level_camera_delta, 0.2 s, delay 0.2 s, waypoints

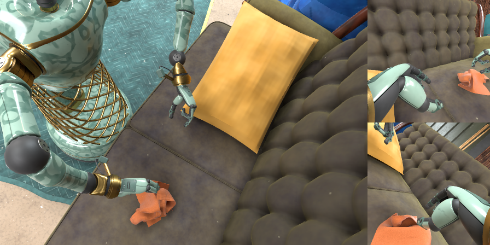R -3 806 133, 50 87 -2, 87 -50 -4, 14, tips 13 21 104, 13 57 105, 5 37 62. L 77 779 357, -32 70 -64, -82 14 56, 29, tips 13 -11 104, 13 -67 105, 5 -37 63. Camera 1317, 11 91 41, 99 -12 0

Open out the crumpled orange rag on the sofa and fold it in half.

R527544495500501500501t500500500i499500501m500500501 L500501500500500500499t500500500i499500500m500500500
